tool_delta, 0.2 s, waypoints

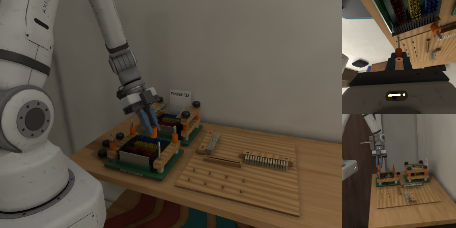R -62 333 695, 39 87 -31, 64 -1 77, 19. Camera 491, -1 38 93, 100 2 0

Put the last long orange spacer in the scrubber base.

R486499514496500502481
